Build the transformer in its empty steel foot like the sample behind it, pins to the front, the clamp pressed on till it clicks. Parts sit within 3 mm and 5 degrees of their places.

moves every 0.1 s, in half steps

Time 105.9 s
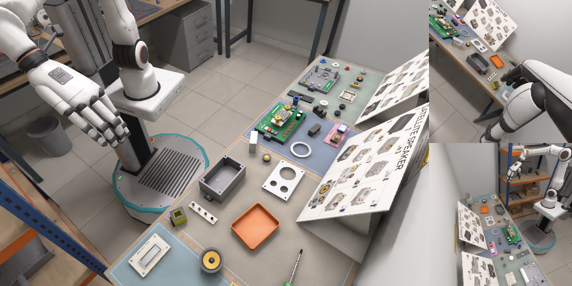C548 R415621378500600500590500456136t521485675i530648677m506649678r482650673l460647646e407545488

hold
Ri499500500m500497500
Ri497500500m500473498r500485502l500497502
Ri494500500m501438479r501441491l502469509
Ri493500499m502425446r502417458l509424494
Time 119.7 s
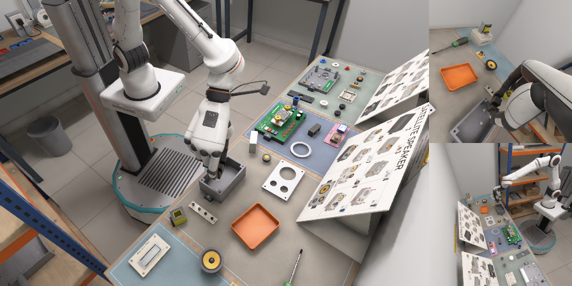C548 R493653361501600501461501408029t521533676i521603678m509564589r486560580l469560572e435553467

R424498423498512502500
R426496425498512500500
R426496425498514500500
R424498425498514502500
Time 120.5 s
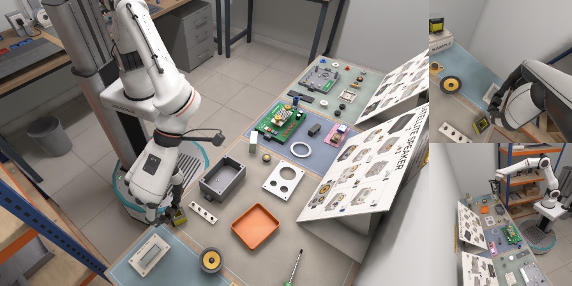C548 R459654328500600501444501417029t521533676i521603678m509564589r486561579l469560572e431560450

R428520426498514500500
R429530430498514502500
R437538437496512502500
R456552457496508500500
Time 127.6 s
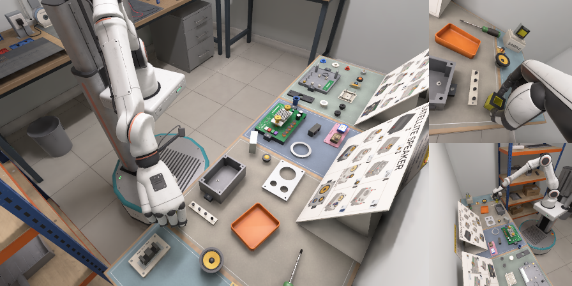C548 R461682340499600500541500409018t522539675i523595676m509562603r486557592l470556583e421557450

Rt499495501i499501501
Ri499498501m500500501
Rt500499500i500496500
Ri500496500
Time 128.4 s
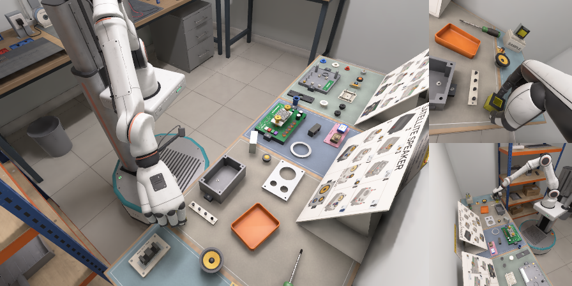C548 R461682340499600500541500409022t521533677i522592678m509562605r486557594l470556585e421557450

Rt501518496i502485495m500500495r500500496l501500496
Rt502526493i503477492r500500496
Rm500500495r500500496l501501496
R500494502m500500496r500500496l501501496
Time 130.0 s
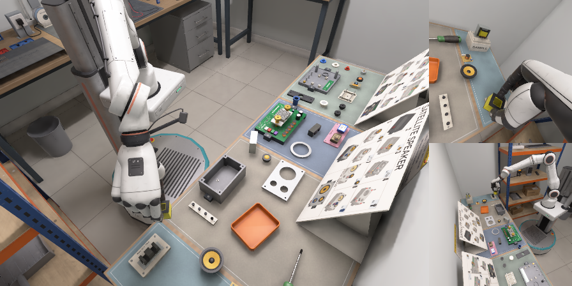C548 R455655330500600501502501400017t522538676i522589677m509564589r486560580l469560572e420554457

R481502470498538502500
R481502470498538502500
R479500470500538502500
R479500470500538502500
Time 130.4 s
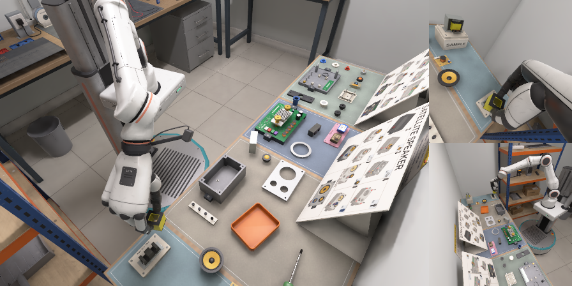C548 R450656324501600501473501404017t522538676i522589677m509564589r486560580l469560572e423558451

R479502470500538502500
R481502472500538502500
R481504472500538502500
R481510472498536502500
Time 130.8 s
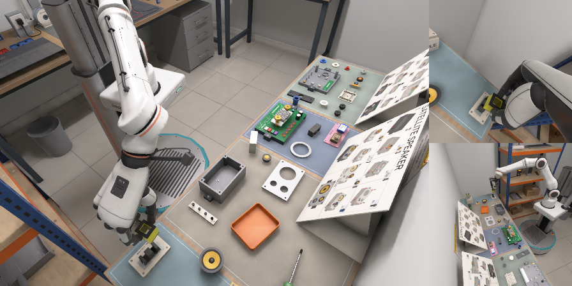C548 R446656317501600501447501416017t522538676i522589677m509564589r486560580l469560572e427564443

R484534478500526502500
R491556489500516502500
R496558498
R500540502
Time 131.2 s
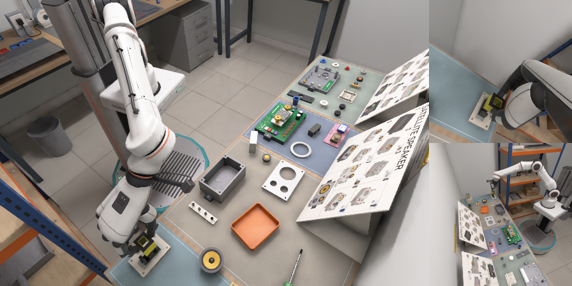C548 R443667313500600501436501424017t522538676i522589677m509564589r486560580l469560572e429570436

R500518502
hold
hold
R498498504
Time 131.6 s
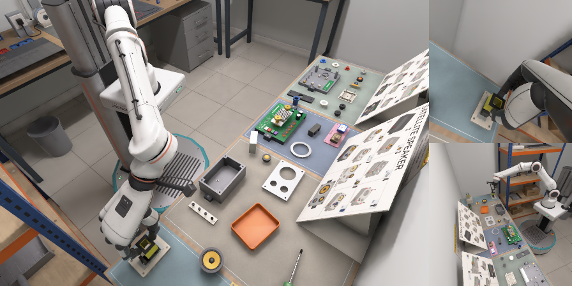C548 R444669313500600500436500423017t522538676i522589677m509564589r486560580l469560572e430571435

hold
R496504500
R494512497
R494518497t501523494r500501499
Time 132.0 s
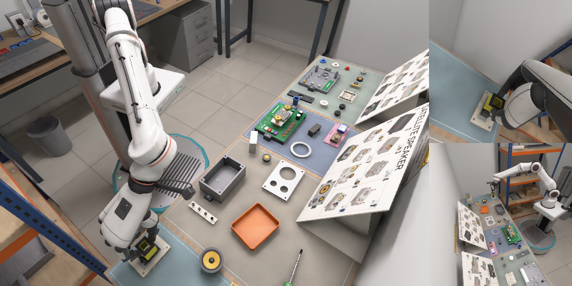C548 R443672313500600500436500423017t522538676i522589677m509564589r486560580l469560572e429571434

R498518500
R500518502
R500518504
R500514504
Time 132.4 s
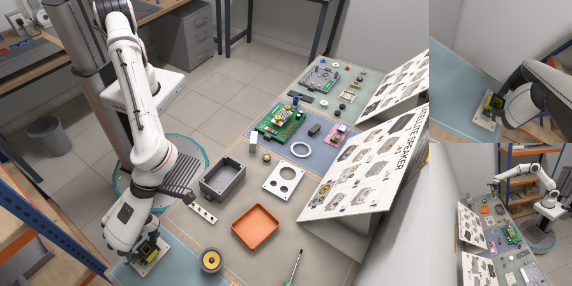C548 R443677312500600500436500423017t521538676i522589677m509564589r486561579l469560572e430573433

R500506504
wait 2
Rt501517496i503484495
Rt500506499i501494499
Rt500499500i500501500
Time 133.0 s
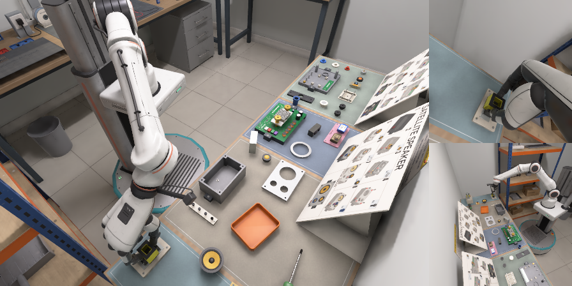C548 R443677312500600500436500423017t521538676i522589678m509564589r486561579l469560572e430573433

R500494502t500499500
R500476502t500498500i500501500
R500450504t500498500i500502500
R503420506500496500500t500495500i500507500m500499502r500499502l500499502
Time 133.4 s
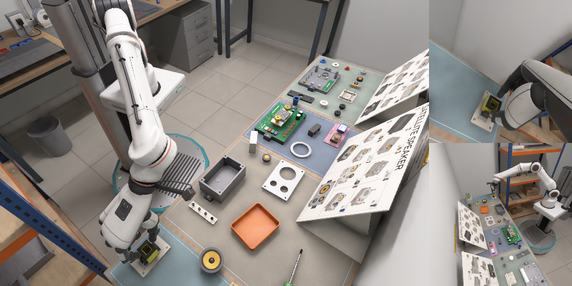C548 R443670313500600500436500423021t521535676i522592678m509564589r486561579l469560572e429572434

R511408513500492500500t500489500i499513500m500500503l500500504
R533422530500480500500t500485500i499517500m500497510r500497508l500498505
R557444548500466500500t500484500i500518500m500499512r500498506l501497508
R568468558500458500500t500491500m500499510
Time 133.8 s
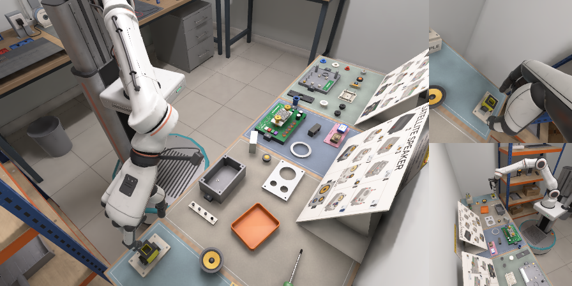C548 R452655320499600500452499412048t521518676i521614678m509561601r486558587l469556580e428563444

R572480560500456500500m499501506r500500503l501500502
R570490560502456498500r500500503l501500502
R574492562502456498500r500500503l501500502
R572496562500456498500m500500501r500500503
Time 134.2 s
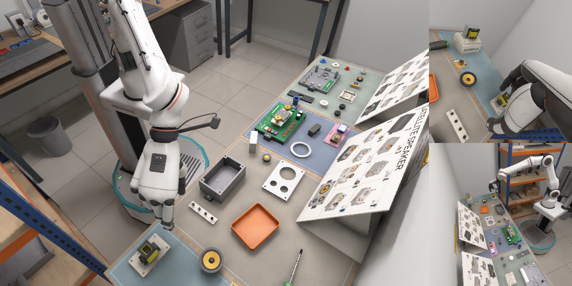C548 R466653331499600500479500402052t521516676i522616678m508562605r486558590l469556583e427557454

R574498562500456498500r500500503l501499502
R574498560502456498500r500500503
R574498560502456498500
R572500560502456496500r500500501
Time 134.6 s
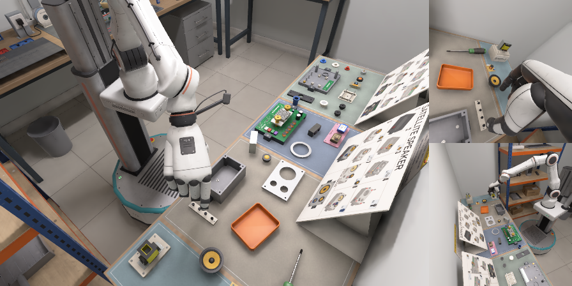C548 R483653343498600499513500401051t521516676i522617678m509562605r486557593l470555585e427553462

R572500560502456496500
R572498560500458496500
R574498560500456498500
R574500560502456498500
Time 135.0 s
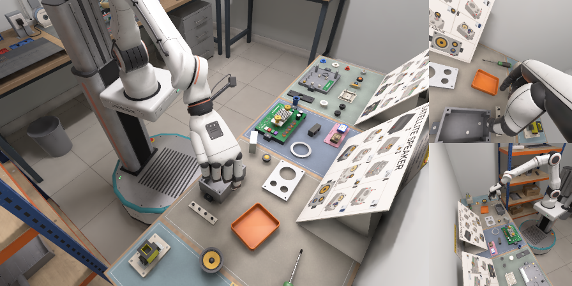C548 R501653358498600499548500412051t521516676i522617678m509562605r486557594l470555585e427552466

R574498560502456496500
R572498560502456496500
R572498560502456498500
R574498558502456498500
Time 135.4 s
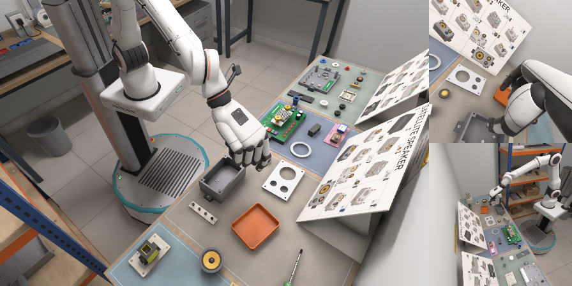C548 R517653371498600499574500433051t521516676i522617678m509562605r486557594l470555585e430552467

R576498561502456496500
R574500560504456496500
R572498558504456496500
R574498560502456498500
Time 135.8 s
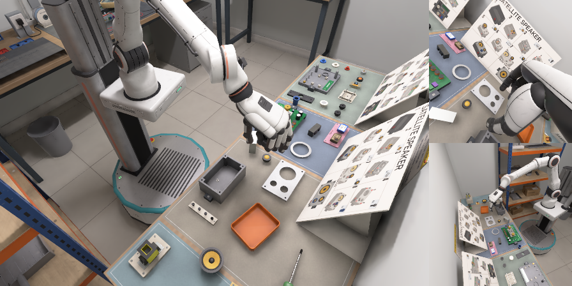C548 R534653383499600499592501462051t521516676i522617678m509562605r486557594l470555585e435554465

R574498558502456498500
R574500560502456496500
R574500558502456496500
R572498558502456498500
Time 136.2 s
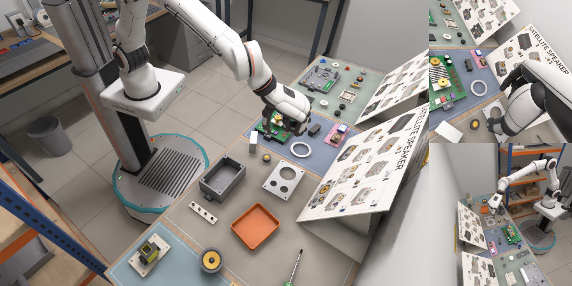C548 R550653396499600498600501495051t521516676i522617678m509562605r486557594l470555585e443558462

R574498558502458498500
R574500560504458498500
R574502560504456498500
R574504558502454498500
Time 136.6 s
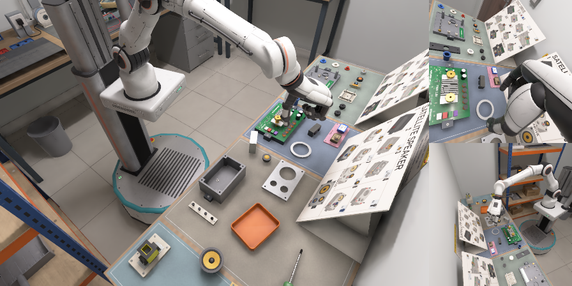C548 R567653409499600499596501528051t521516676i522617678m509562605r486557594l470555585e455567458

R574508558502456498500
R572512558502458498500
R570518556502458498500
R563530549502462498500
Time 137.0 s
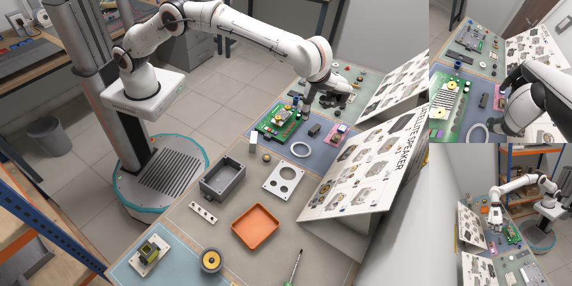C548 R583657421500600499582501557051t521516676i522617678m509562605r486557594l470555585e470583455

R552544542502468498500
R529552525502482500500
R509552509502494500500
R498532498
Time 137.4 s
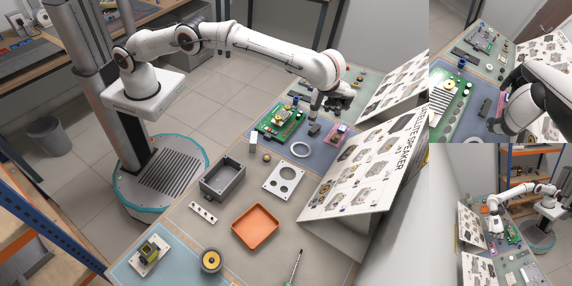C548 R589667426499600499575501567051t521516676i522617678m509562605r486557594l470555585e479598453

R496510498
R498500500
hold
hold
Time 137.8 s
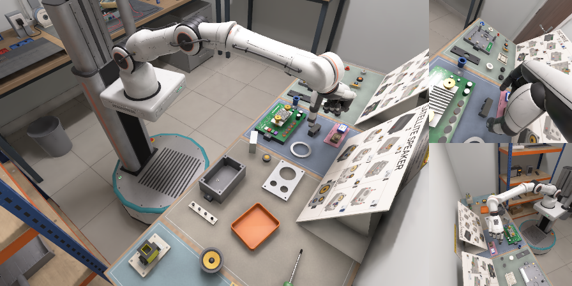C548 R589668425500600500575500566051t521516676i522617678m509562605r486557594l470555585e479598453

hold
hold
R496498498
hold
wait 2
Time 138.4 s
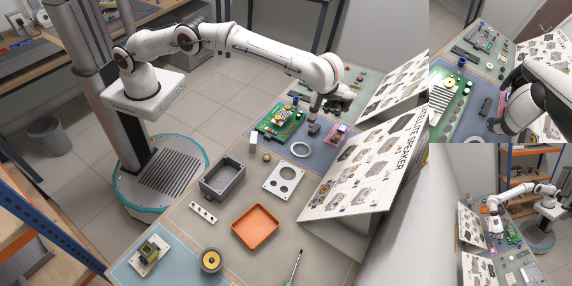C548 R589668425500600500575500566051t521516676i522617678m509562605r486557594l470555585e479598453

R498524504t501505500i500495500
R499548506500498498500t500507500i500494500m500500499r500500499l500500499
R500560504t500502500i500498500m501500500r499500500l500501500
R500556502t500504500i500496500r499500500
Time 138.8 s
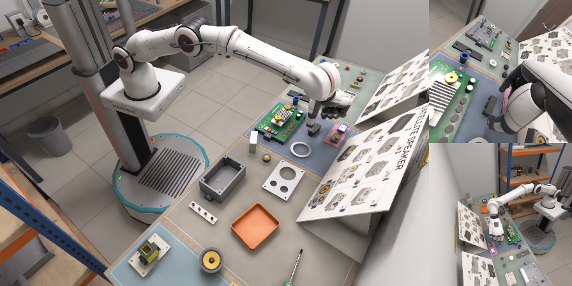C548 R589677426500600500574500567044t521521676i522612678m509562605r486557593l470555584e479600453

R498544502t501512499i501488499m500500497r500500497l500501497
R498532502t500503500i500497500m499500500r501500500l501500500
R498514500t500496500i500505500
R498504500i499508501m500500502r500500502
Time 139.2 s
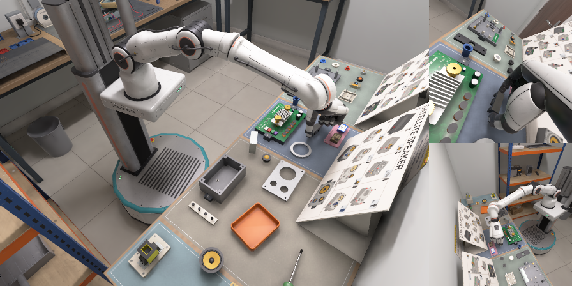C548 R589685426500600500574500567038t522525676i522608678m508562605r486557593l470556584e480602453

hold
hold
Rt500504501i500497500
Rt500507501i500495500
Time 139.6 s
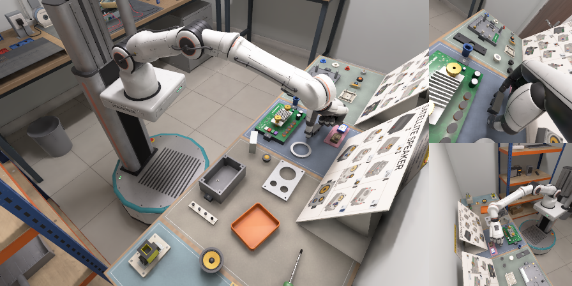C548 R589685426501600500574500567041t522524677i521611678m509562605r486557593l470556585e480601453

Rt500506500i500494500
Rt500505500i500494500
Rt500505500i500494500
Ri500494500
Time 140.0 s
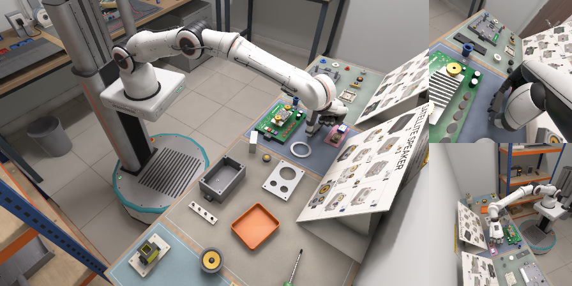C548 R589685426501600500574500567031t522530677i521604678m509562605r486557593l470556585e480601453

Rt500499500i500494500
Rt500509498i501491498m500500499r500500499l500500499
Rt501519496i502482496m500500496r500500496l500500496
Rt502528494i503476494m500500495l501500496
R498494502t502526494m500500495r500500496l501501496
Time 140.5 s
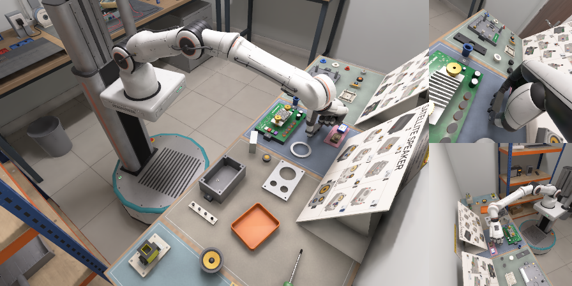C548 R589685426500600500574500567029t522531677i522601678m509562602r486557590l470556581e480601453

R498478502t502527494i503475494m500500495r500500496l501501496
R498456500t502526494m500500496r500500496
R498428500m500500496r500501496l500501497
R494408497500502500500m500500496r500501496l500501497
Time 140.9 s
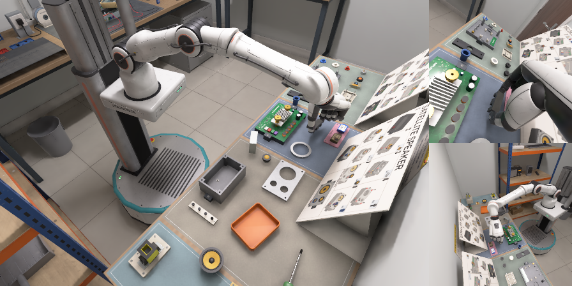C548 R589677426501600500574500567029t522531677i522601678m509562596r486557585l470557577e479599453

R485398490500508500500m500500496r499501496l500501497
R472404481500516502500m500500496r499501497l500501497
R453426467500526500500
R440458457500534500500m500502498r500502498l500501498
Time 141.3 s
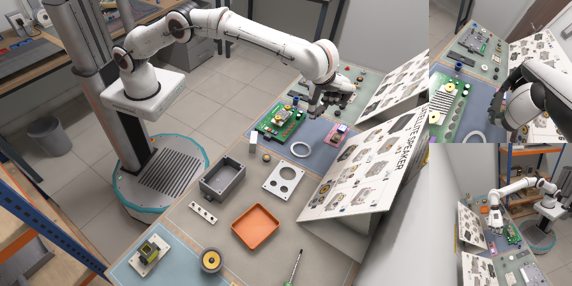C548 R584657422501600500582500557029t522531677i522601678m509562591r486558581l469559573e472585455

R429478448502538500500
R426484444500542500500
R422488441500544502500m500501499r499502499
R424492443500544502500
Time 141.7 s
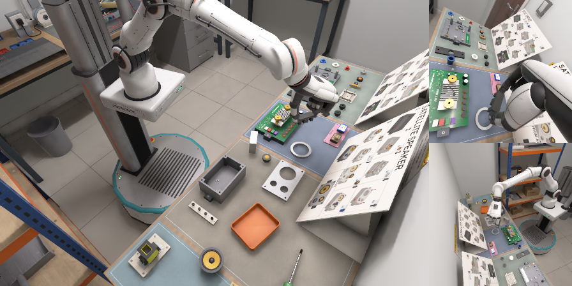C548 R568654410501600501596499529030t522531677i522601678m509564590r486560580l469559572e457569458

R424496443498544502500
R424496443498544500500
R424496441498544500500
R424498441498544502500
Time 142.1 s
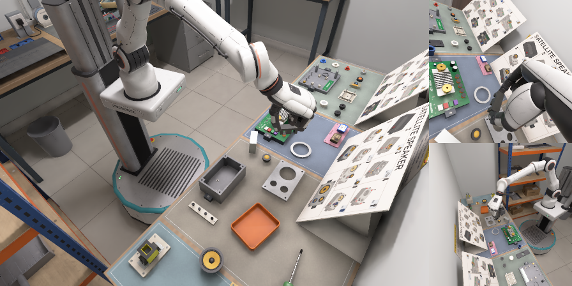C548 R553654399501600501600499499030t522531677i522601678m509564589r485561579l469560572e444559461

R426498444498542504500
R424498441498544502500
R426496442498544502500
R426498442498544502500
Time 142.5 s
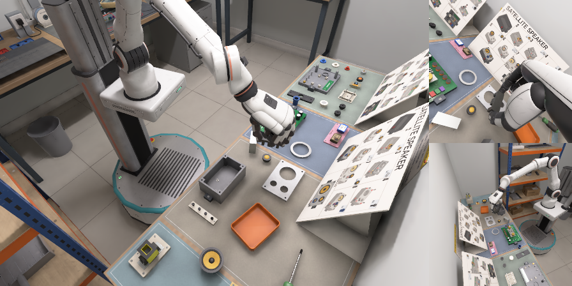C548 R535654384501600501592499462030t522531677i522601678m509564589r485561579l469560572e436554465

R426498444498542502500
R424498441498544504500
R424496441498544504500
R426496440498544502500
